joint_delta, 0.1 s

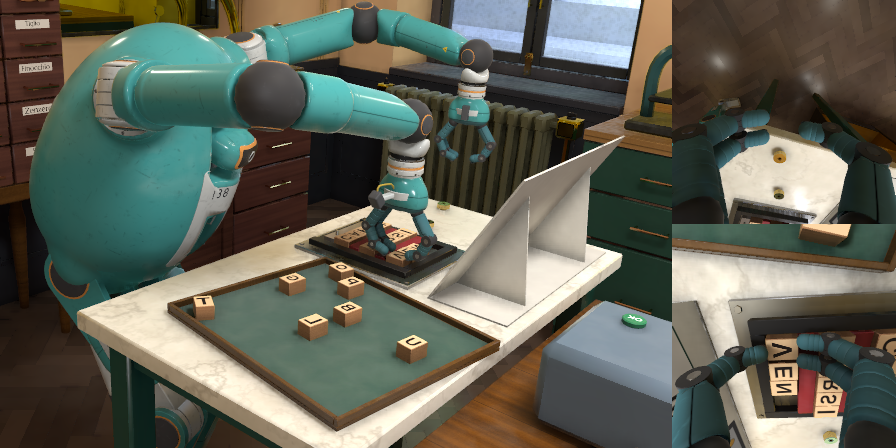R joints 114 57 -91 99 -81 77 89, 509 -126 29, 0 -1 -100, -92 40 0, 28, tips 0 -25 130, 12 20 131, -12 20 131. L joints 115 79 -95 84 -74 81 19, 557 366 80, -1 0 -100, 99 -13 -1, 28, tips 0 23 130, 12 -22 131, -12 -22 131. Torso joints 416. Base. Camera 705 -1323 523, -23 91 -34, 96 27 6

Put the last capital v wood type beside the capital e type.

R505502503501505506499508t500496500i500505500m500505500 L500500500500500500500499t500501500i500500500m500500500 B500500500
